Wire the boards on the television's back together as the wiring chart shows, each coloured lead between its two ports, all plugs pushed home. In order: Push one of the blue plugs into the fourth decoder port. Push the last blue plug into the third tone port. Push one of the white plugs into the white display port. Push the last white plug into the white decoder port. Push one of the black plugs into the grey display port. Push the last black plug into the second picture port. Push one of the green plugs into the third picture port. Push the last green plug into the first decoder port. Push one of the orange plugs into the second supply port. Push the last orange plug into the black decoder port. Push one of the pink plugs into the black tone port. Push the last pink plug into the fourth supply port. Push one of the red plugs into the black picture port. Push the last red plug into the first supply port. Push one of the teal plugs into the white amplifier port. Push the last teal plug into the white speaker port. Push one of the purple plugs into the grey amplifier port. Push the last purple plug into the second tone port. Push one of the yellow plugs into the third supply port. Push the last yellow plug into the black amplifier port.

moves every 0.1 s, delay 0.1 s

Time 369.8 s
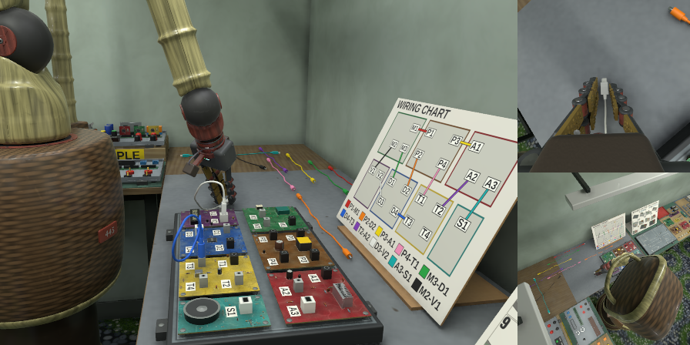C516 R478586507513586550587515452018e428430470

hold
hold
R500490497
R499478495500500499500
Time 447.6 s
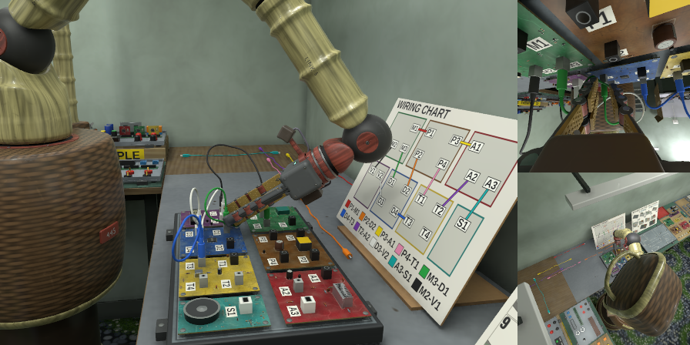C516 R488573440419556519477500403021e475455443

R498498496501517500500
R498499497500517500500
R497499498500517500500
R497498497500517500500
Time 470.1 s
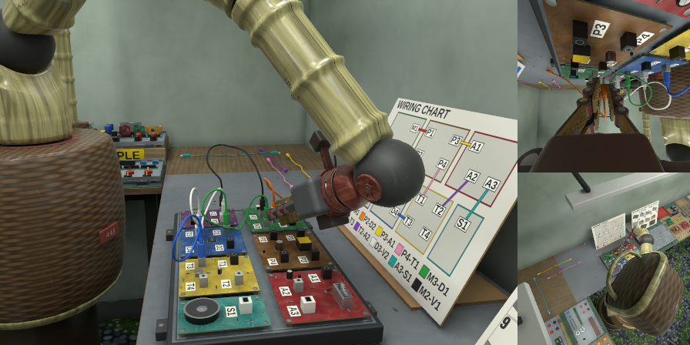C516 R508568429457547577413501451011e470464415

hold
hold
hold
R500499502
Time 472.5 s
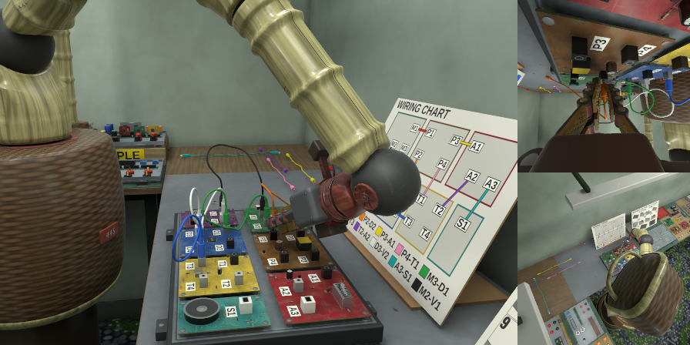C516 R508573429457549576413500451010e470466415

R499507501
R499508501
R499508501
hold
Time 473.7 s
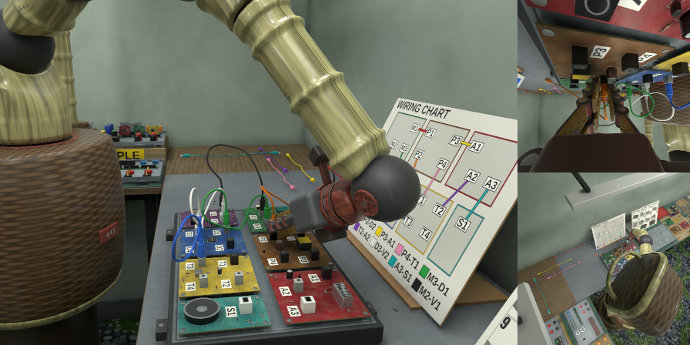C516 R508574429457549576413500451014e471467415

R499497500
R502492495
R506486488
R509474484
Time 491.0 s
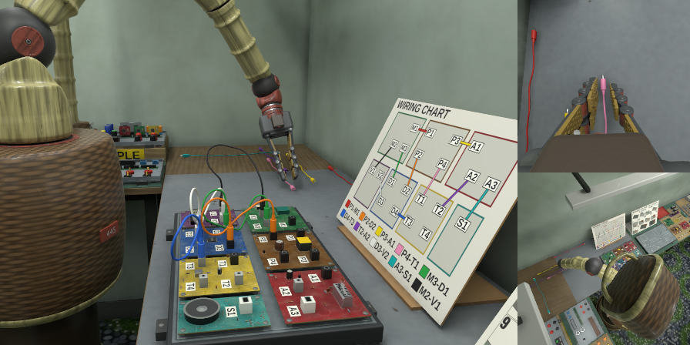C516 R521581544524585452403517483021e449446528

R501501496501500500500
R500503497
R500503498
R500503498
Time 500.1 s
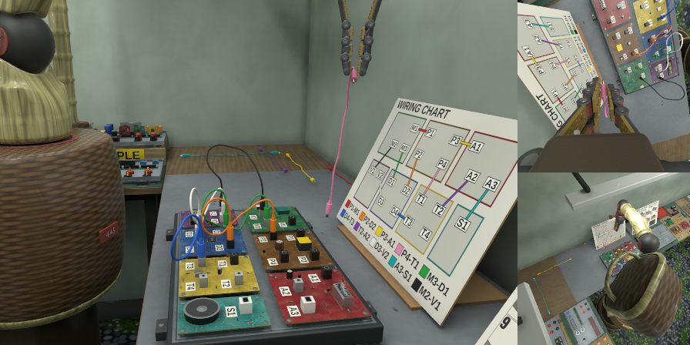C516 R539505438498600498402499518010e440405456

hold
hold
hold
hold
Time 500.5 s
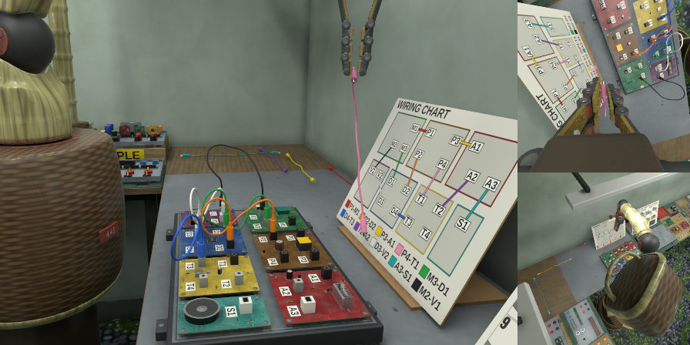C516 R539505438498600498402499518010e440405456

hold
hold
hold
hold
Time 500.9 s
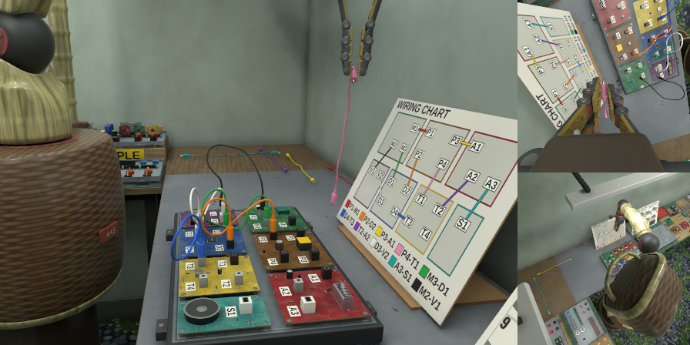C516 R539505438498600498402499518010e440405456

hold
hold
hold
hold
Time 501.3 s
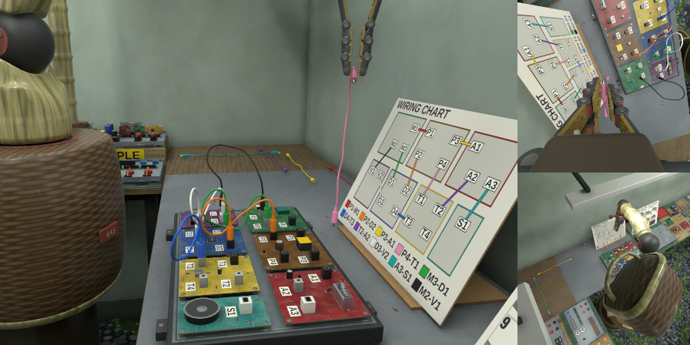C516 R539505438498600498402499518010e440405456

hold
hold
hold
hold
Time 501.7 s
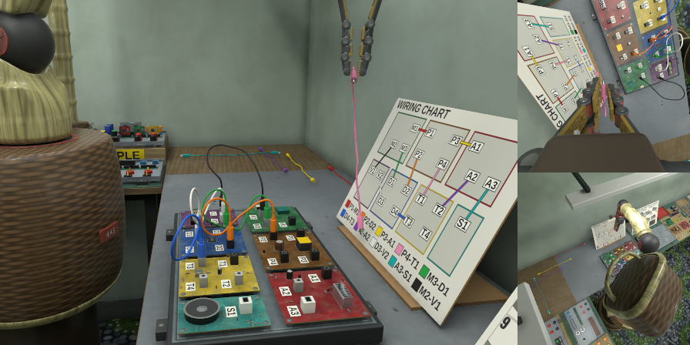C516 R539505438498600498402499518010e440405456

hold
hold
hold
hold
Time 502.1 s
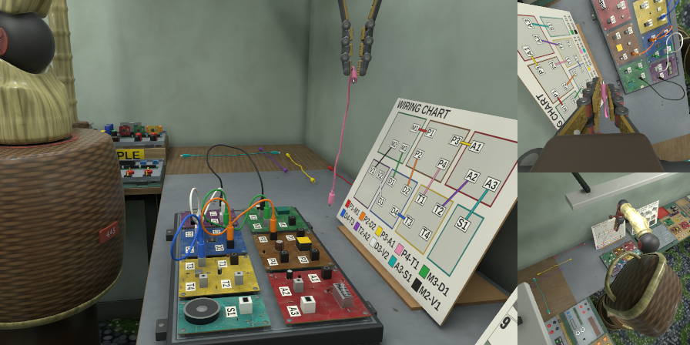C516 R539505438498600498402499518010e440405456

hold
hold
hold
hold
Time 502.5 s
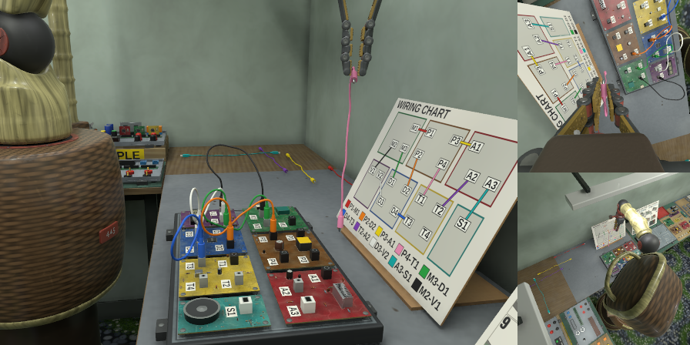C516 R539505438498600498402499518010e440405456

hold
hold
hold
hold
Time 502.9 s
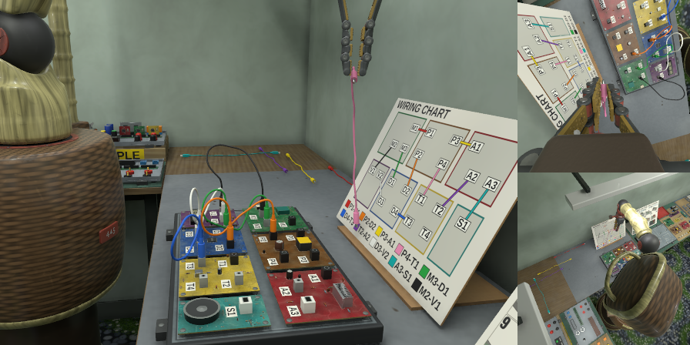C516 R539505438498600498402499518010e440405456

hold
hold
hold
hold
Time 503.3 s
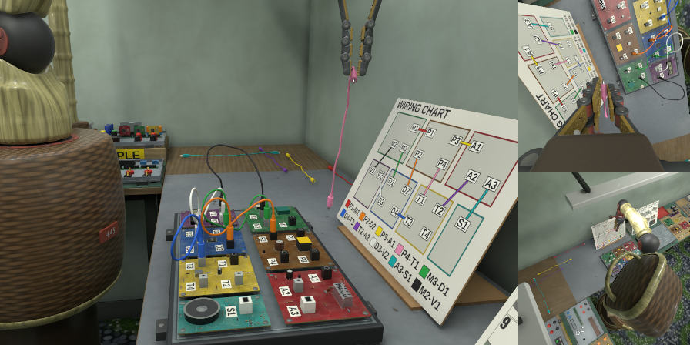C516 R539505438498600498402499518010e440405456

hold
hold
hold
hold
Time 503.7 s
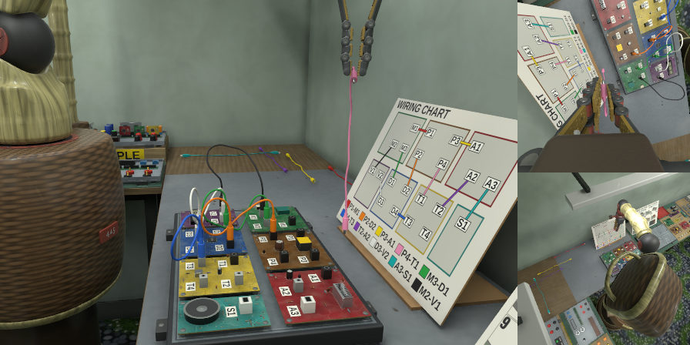C516 R539505438498600498402499518010e440405456

hold
hold
hold
hold
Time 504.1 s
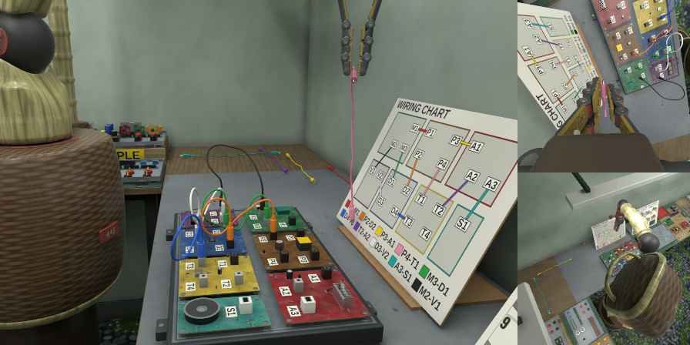C516 R539505438498600498402499518010e440405456

hold
hold
hold
hold
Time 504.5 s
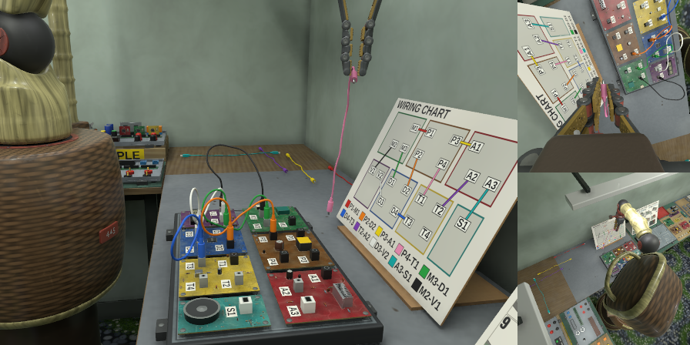C516 R539505438498600498402499518010e440405456

hold
hold
hold
hold
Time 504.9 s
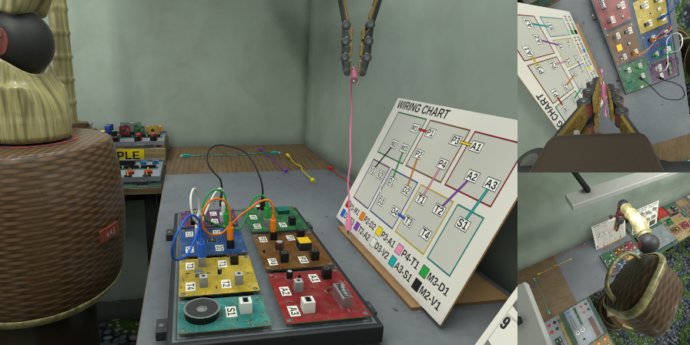C516 R539505438498600498402499518010e440405456

hold
hold
hold
hold
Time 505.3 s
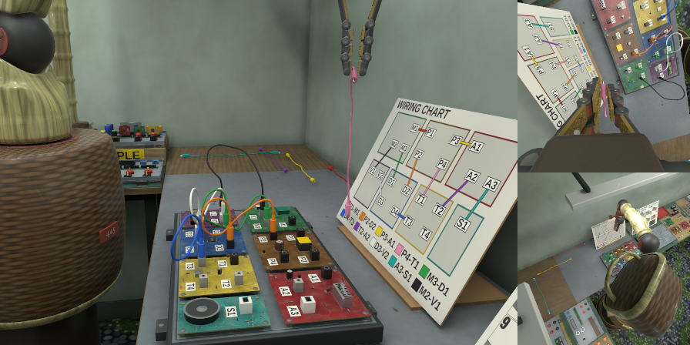C516 R539505438498600498402499518010e440405456

hold
hold
hold
hold
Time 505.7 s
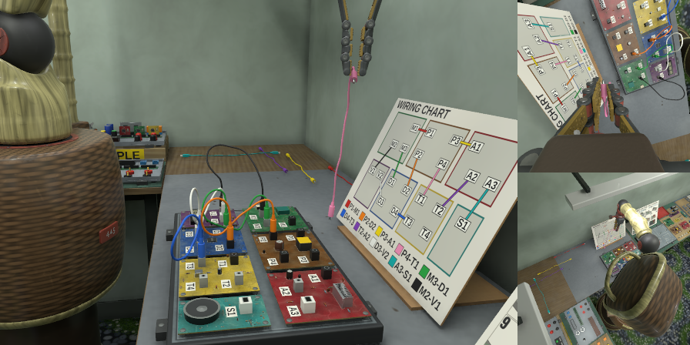C516 R539505438498600498402499518010e440405456

hold
hold
hold
hold
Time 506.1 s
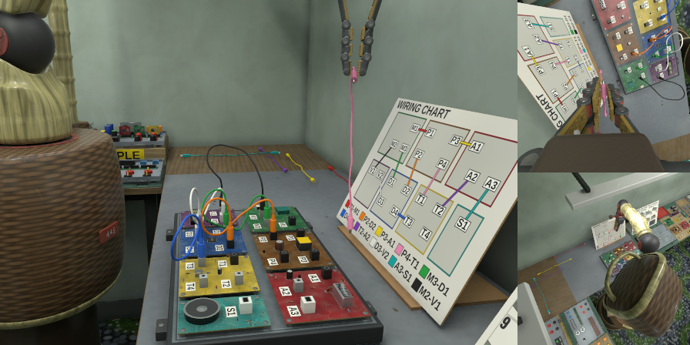C516 R539505438498600498402499518010e440405456

hold
hold
hold
hold
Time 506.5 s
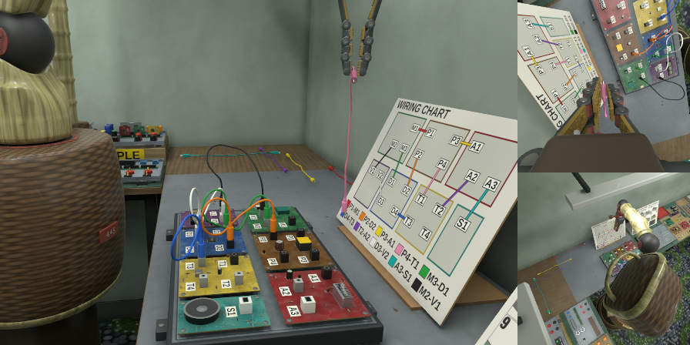C516 R539505438498600498402499518010e440405456

hold
hold
hold
hold
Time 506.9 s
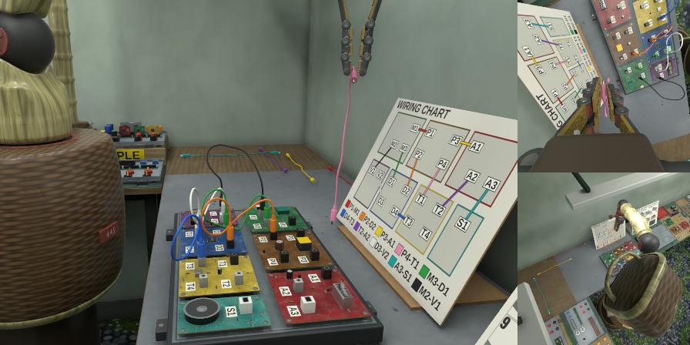C516 R539505438498600498402499518010e440405456

hold
hold
hold
hold
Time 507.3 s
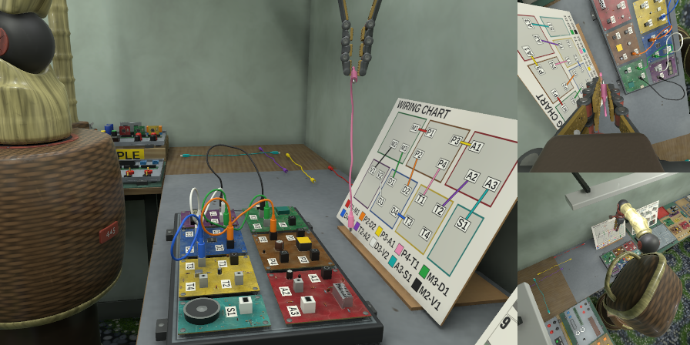C516 R539505438498600498402499518010e440405456

hold
hold
hold
hold
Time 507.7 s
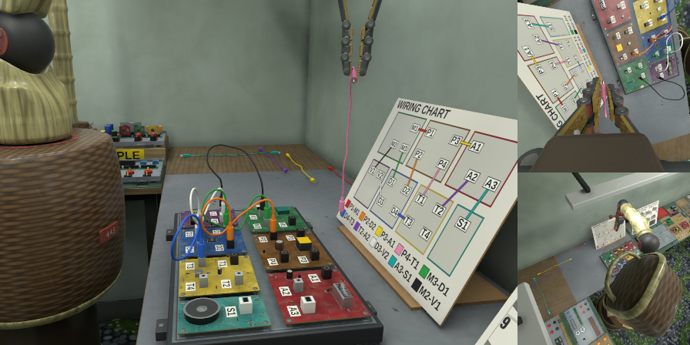C516 R539505438498600498402499518010e440405456

hold
hold
hold
hold
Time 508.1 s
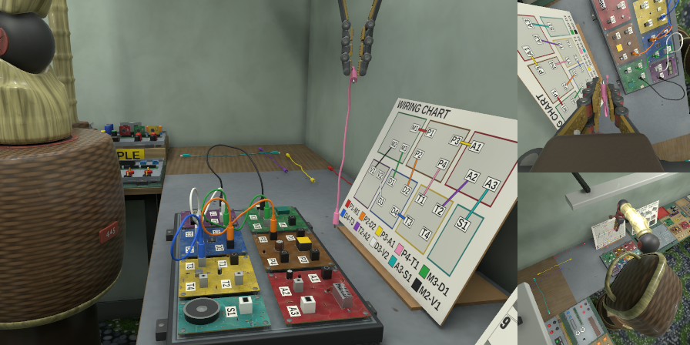C516 R539505438498600498402499518010e440405456

hold
hold
hold
hold
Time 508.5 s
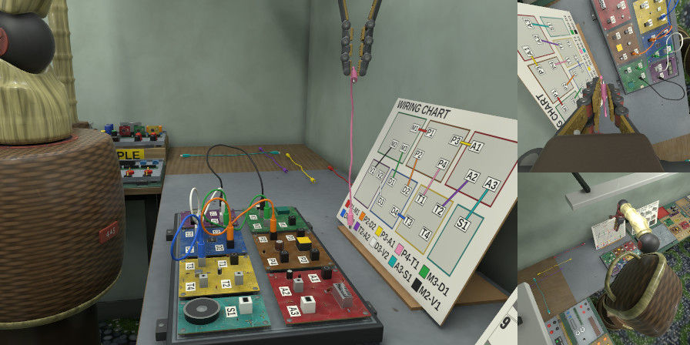C516 R539505438498600498402499518010e440405456

hold
hold
hold
hold
